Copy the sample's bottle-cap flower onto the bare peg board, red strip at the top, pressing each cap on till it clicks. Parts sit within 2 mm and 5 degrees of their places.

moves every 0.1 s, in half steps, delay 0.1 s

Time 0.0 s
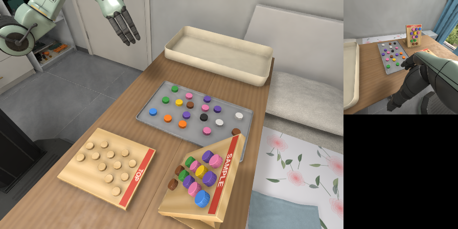C550 R464582435535589529538515409115t519487648i527625649m505626650r484626645e378575395

hold
B505500500
B516500500
B529500500
B536500500
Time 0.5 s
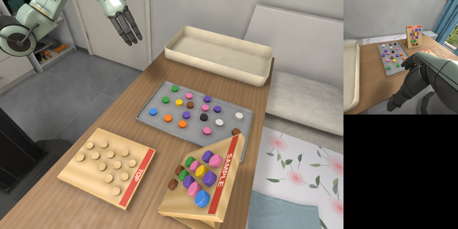C550 R467581434535589528538514408115t519487648i527625649m505626650r484626645e380575393

B535500500
B525500500
hold
hold
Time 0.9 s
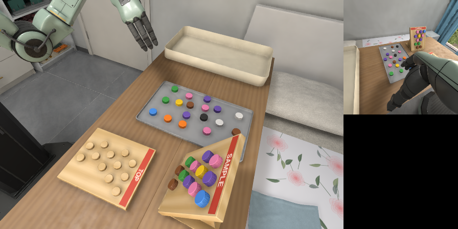C550 R481582428534589529538515409115t519487648i527625649m505626650r484626645e393575388

hold
hold
hold
hold
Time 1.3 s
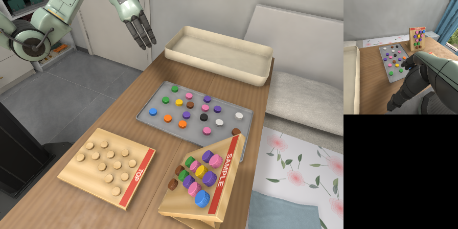C550 R479582429535589529538515409115t519487648i527625649m505626650r484626645e393575388

hold
hold
Rm500498500
Ri497500500m500477498r500488501
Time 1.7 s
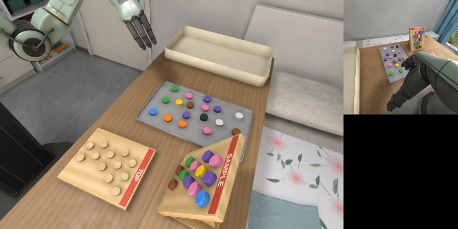C550 R479581429535589528538515409115t519487648i527625649m505626650r484626645e393575388

Ri495500500m501448482r500451492
Ri493500499m502437455r501431465
Rm502456451r503443438
Rm502482466r501475447
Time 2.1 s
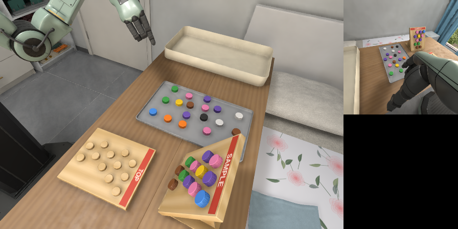C550 R479582429535589529538515409086t519487647i521622649m506561616r485561622e393575388

Rm501496487
Rm500499492r501500492
Ri500501500
R507500495496496500500t500503501i500497500
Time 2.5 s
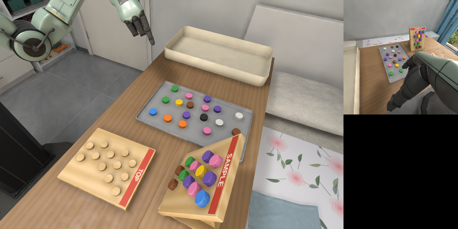C550 R480582429535589529538515409081t520487647i520621650m508553592r486549580e393575388

R518500485491490500500t500507501i500493500
R536500472484480500500t500510501i500491500
R553502459475468500500t500510500i500491500
R565502449467460497500t500510500i500491500
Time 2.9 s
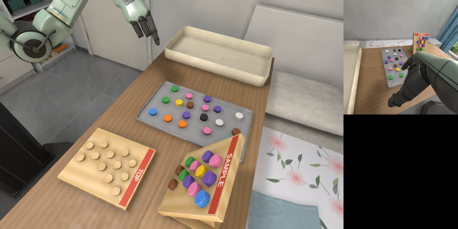C550 R485582424531592523548506413067t520496649i520612650m507552590r487548580e395575387

R573502444463456497500t500510500i500490500
R576502442460454498500t500511500i500489500
R577502440460454498500t500511500i500489500
R577504440461454496500t500511500i500489500
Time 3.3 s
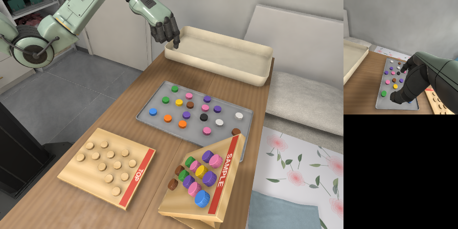C550 R501583411526596505575483436047t520509649i520598650m507552590r487548580e399575381

R577506440461452496500t500510500i500490500
R576506439461452496500t500510500i500495500
R576506439461452496500t500509500i500495500
R575506441461452496500t500506499i500491499m500500498r500500499
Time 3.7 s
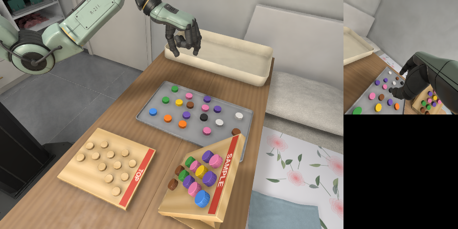C550 R519584397528595486592469474029t520522649i520588650m508552590r487548580e404575373

R573506440463454497500t500499500i500499500m501500500r500500499
R573508440464454496500t499500500i499500500r499500500
R571508439464454496500t500505499i500496499m500500501r499500500
R567508442465456496500t500501500i499500500r500500501
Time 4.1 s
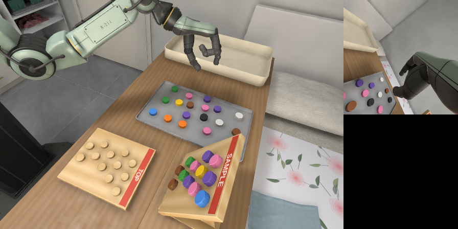C550 R535585383537588470593467518025t519525649i520585650m508552590r486548579e409574366

R564508447467458497500t500501500i500501500
R562508448467458497500
R558508450470460497500i500501500
R555508451471462498500
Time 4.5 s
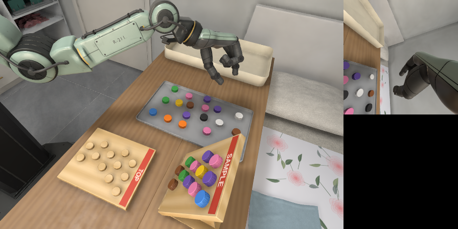C550 R550587370549578461581477554022t519527648i520585650m508552590r486548580e416570358

R554510450471464498500
R553510452471466498500
R547510458476468498500
R533508470484478500500
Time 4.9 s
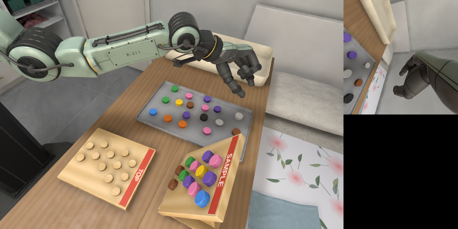C550 R562589360560568459563491577022t519527648i520585650m508552590r486548580e425563352

R519506483491486500500
R510504494496492500500
R505504496
R501504498500498500500
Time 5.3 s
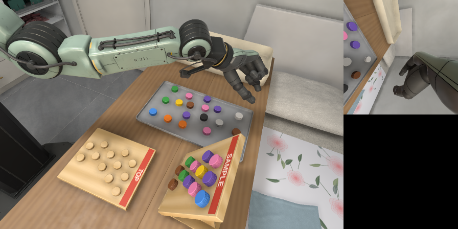C550 R566590356564566460556496583022t519527648i520585650m508552590r486548580e430557348

hold
hold
hold
R500510500e499510502
R500524500e499524502
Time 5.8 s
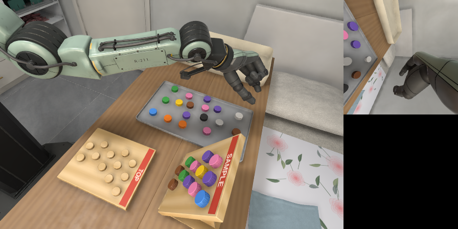C550 R566591356564566460555496583022t519527648i520585650m508552590r486548580e430557348

R500536500e499536502
R500546500e499542502
R500552500e499542502
R500544500e499540502
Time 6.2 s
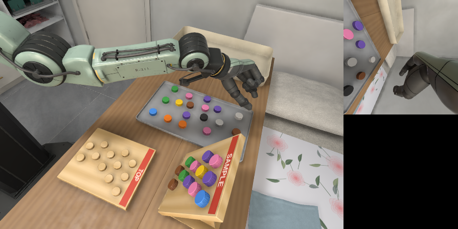C550 R566597356564566460555496583022t519527648i520585650m508552590r486548580e430564348

R500538500e499540502
R500538500e499540502
R500540500e499540502
R500538500e499540502
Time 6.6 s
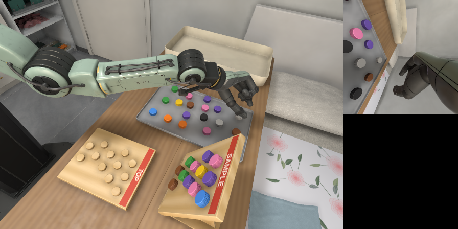C550 R566607356564566460555496583022t519527648i520585650m508552590r486548580e430573348

R500540500e499540502
R500540500e499540502
R500538500e499542502
R500540500e500542500
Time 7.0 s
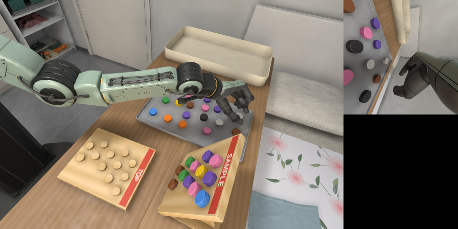C550 R566617356564566460555496583022t519527648i520585650m508552590r486548580e430582348

R500538500e500542500
R500528500e500540500
R500512500
hold
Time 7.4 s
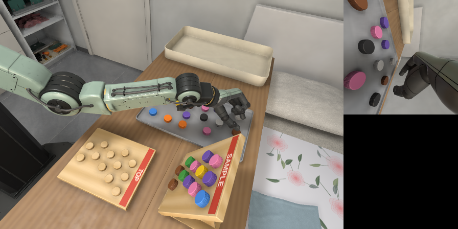C550 R566625356564566460555496583022t519527648i520585650m508552590r486548580e430592348

hold
hold
hold
R498514495
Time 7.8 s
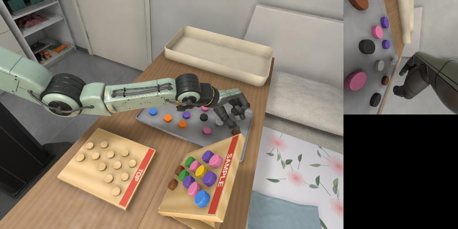C550 R566625356564566460555496583022t519527648i520585650m508552590r486548580e430592348

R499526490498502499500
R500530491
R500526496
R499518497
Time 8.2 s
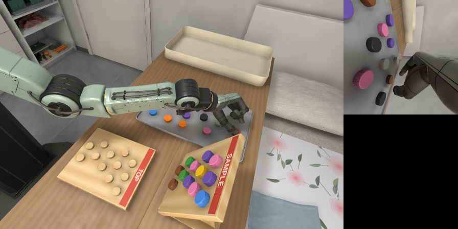C550 R566630355564565459556497583022t519527648i520585650m508552590r486548580e430592348

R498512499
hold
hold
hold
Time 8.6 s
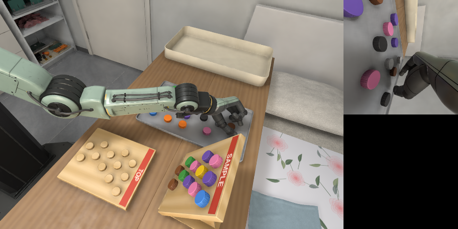C550 R566633354564565459556497583022t519527648i520585650m508552590r486548580e429593348

R499516502t500503500i500498500
R499528502t500506500i500494500
R499522502t500509500i501491500
Rt500502500i500497500r500500499
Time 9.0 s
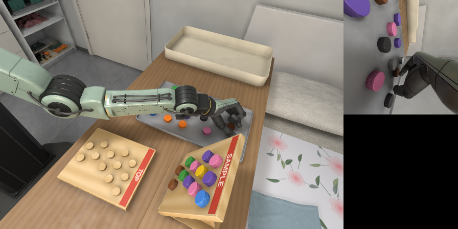C550 R566635354564565459556497583020t519529648i520584650m508552590r486548580e429593348

R500500500
Rt500501500i500498500
Rt500501500i500499500
Rt501506499i501494499m500500498r500500499
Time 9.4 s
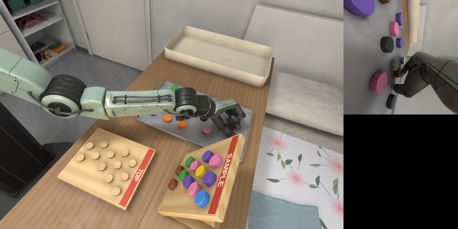C550 R566637355564565459556497583013t519533648i520579650m508552590r486548579e429593348

Rt500501500i500498500m500501500r500500501
Rt500501500i500499500r500500501
Rt500505499i501495499m500500499r500500499
R500498500t499497500i499504500m500500501r501500500
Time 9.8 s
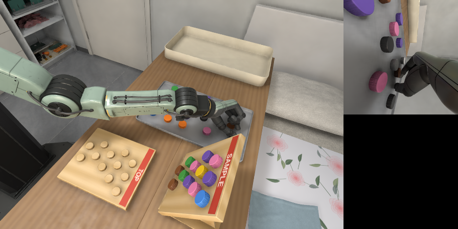C550 R566637355564565459556497583009t520536648i521575650m508553589r486548580e429593348

R500490500t500492501i499509501r500500501
R496480503t500489501i498512501m500500501r500500501
R487474515500494500500
R480474528500490500500
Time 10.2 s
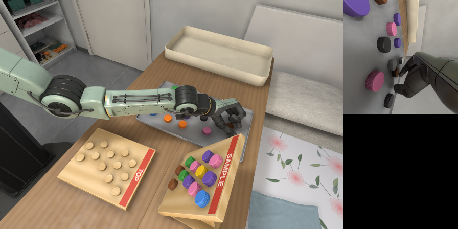C550 R566634355564565459556497583018t520530649i520582650m508553590r487548580e429593348

R483488527500492500500
R486506520499494502500
R492512509
R498508503
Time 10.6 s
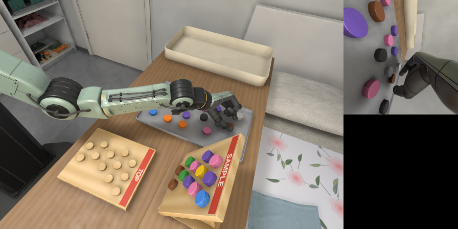C550 R562632360566565463551497586023t520527649i520585650m508553590r487548580e426596349

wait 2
R500500500
hold
R500502500t500503500i500497500
R498514499t500506500i501494500
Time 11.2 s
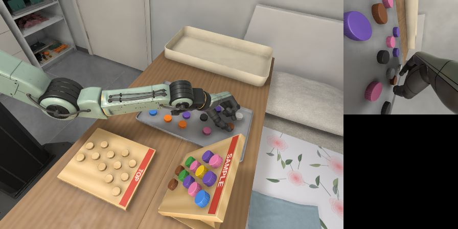C550 R562633361566565464550497586023t520527649i520585650m508553590r487548580e426597349

R497524498i501494500
R497520498t500505500i501494500
Rt500504500i500495500
Rt500502499i500496499
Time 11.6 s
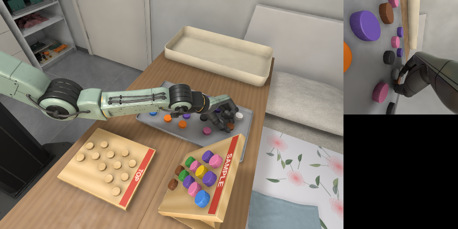C550 R562636361566566464550497586014t520533649i521580650m508553590r487548580e425597349

R500502500t501507498i501491497m500500497r500500497
Rt501512497i502486496m500499496r500500496
Rt502514496m500500496
R498498499m500500496r500500496
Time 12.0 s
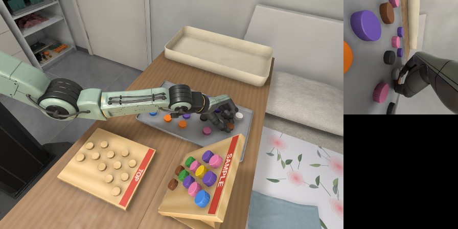C550 R562637361566565464550497586013t519533648i521578650m508552587r487548577e425597349

R495486497500498500500t502514497m500500496
R489470491i502486496m500500496r500500497
R471458479500496500500t501513497m500500496r500501497
R450454467500494500500
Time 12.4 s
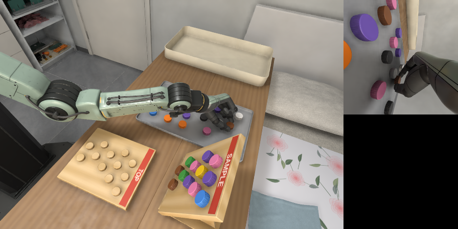C550 R560634360567565464550497587012t520534648i520578650m508553582r487549573e424599348

R432460462500492500500m500500496r500501497
R422466459500490500500
R415472459502488501500m500501497r500501497
R408476460502488501500
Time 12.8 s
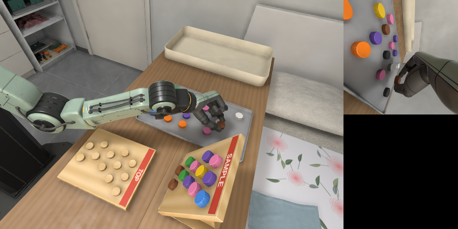C550 R548625353569565468545497589012t520534648i520578650m508553578r487550570e413608343

R402482463499488502500
R399486468499488502500r500501499
R398488473499488502500
R397490474501488503500
